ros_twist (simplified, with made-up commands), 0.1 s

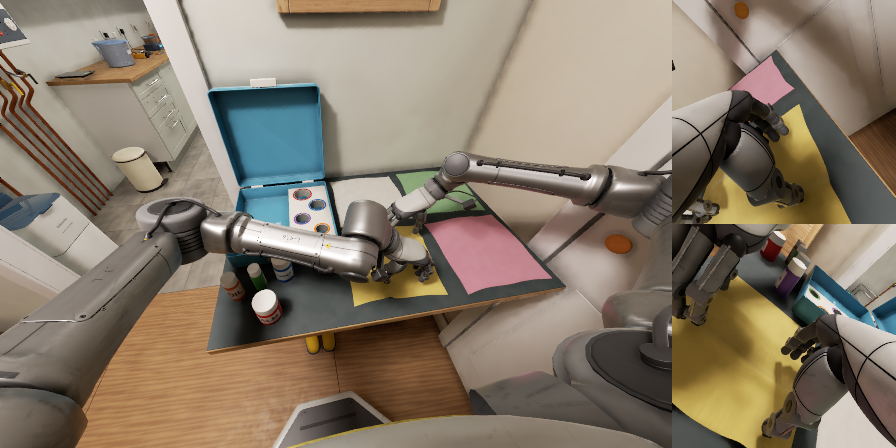R 535 -300 30, 0 5 -100, 4 100 5, 88, tips 10 0 134, 24 103 136, 7 106 136, -11 107 132. L 387 -246 36, 0 -4 -100, 3 100 -4, 68, tips 12 -9 134, 25 -93 135, 7 -93 135, -11 -93 131. Base. Head -12 46. Camera 134 -20 536, 68 -14 -72, -20 -98 0

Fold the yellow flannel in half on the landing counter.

right_twist: {linear: {x: 0.009, y: 0.044, z: 0.010}, angular: {x: -0.04, y: 0.01, z: 0.01}}
right_gripper: {position: 0.085}
right_thumb: {thumb_x: 0.000, thumb_y: 0.042, thumb_z: 0.006}
right_index: {index_x: -0.001, index_y: -0.033, index_z: 0.005}
right_middle: {middle_x: -0.005, middle_y: 0.011, middle_z: 0.000}
right_ring: {ring_x: 0.000, ring_y: 0.000, ring_z: 0.000}
left_twist: {linear: {x: 0.016, y: 0.016, z: 0.000}, angular: {x: 0.03, y: 0.00, z: 0.00}}
left_gripper: {position: 0.085}
left_thumb: {thumb_x: -0.001, thumb_y: 0.020, thumb_z: 0.000}
left_index: {index_x: 0.000, index_y: -0.018, index_z: 0.000}
left_middle: {middle_x: 0.000, middle_y: -0.023, middle_z: 0.000}
left_ring: {ring_x: 0.000, ring_y: -0.022, ring_z: 0.000}
cmd_vel: {linear: {x: 0.000, y: 0.000}, angular: {z: 0.00}}
head: {pan: 0.00, tilt: 0.00}
